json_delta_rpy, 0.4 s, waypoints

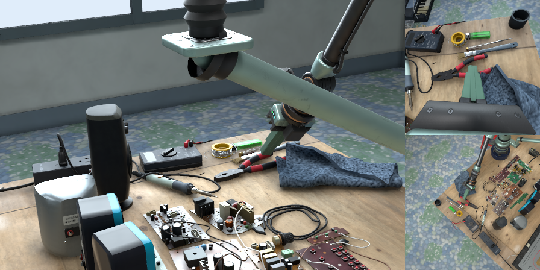R 567 74 44, 65 8 -76, -8 -98 -18, 0. Camera -467 657 524, 86 -36 -35, -40 -91 -4

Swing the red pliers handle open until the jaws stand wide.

{"arm": {"position": {"x": 13.9, "y": 4.3, "z": -21.0}, "rotation": {"roll": 0.0, "pitch": -0.8, "yaw": 0.3}}}
